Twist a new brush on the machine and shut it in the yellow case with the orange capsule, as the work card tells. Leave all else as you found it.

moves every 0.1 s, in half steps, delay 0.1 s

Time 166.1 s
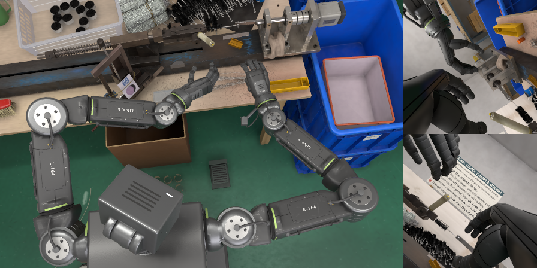C570 R521758395477564573480423561037t513516605i518565606m503566605r490564602l477566592e580734290 L490745389507518598400502507032t513483605i518439606m503439605r490439602l477437592e392708330

R460512554t500507498i500494499m500496499 L501510529t500501500m500501500
R467510543t499493501i500502500m500498500 L501508529t500493498i500505499m500504499
R479504525i500501500 L501508529t500498500i500500499m500501500e545526512
R485500511 L503508528i500499500e545526512
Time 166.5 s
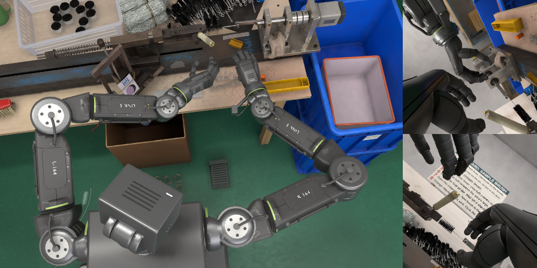C570 R515761404477565573480424562028t513521604i518560605m503562605r490562602l477564592e576734300 L491746395507518598400502507024t513479604i518444605m503442605r490441602l477439592e393710331

L500508527e545528512
L500508527t500501500e545530512
L499508523e545530512
L500506517500502500500e544526510
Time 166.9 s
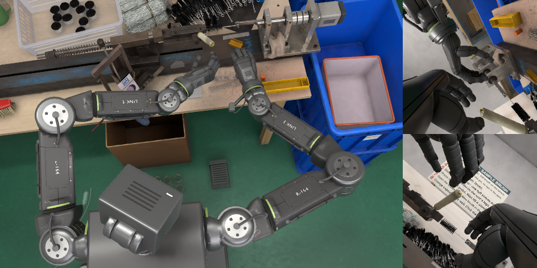C570 R514761405477565573481424562032t512518604i518561605m503562605r490562602l477564592e576734300 L492747400507518598400502507026t513480605i518441605m503442605r490441602l477439592e395712332

L499504508e541524510
Le540520508
hold
L496502498
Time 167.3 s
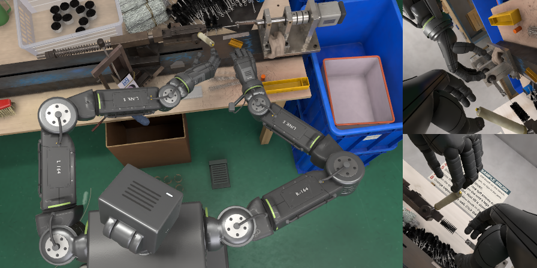C570 R514761405477565573481424562032t512518604i518561605m503562605r490562602l477564592e576734300 L492747402508518598400502508026t513480604i518441605m503442605r490441602l477439592e395712332

hold
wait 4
L495506496
hold
hold
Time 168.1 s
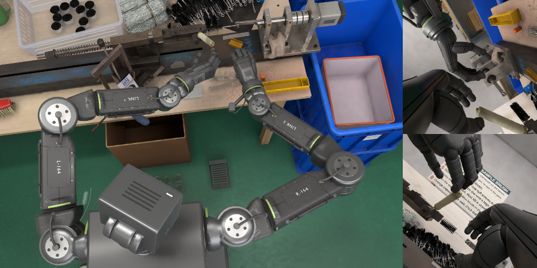C570 R514761405477565573481424562032t512518604i518561605m503562605r490562602l477564592e576734300 L492748402508518598400502508026t513480604i518441605m503442605r490441602l477439592e395713332

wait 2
L496504505
L498506518
L501510536
L503514549
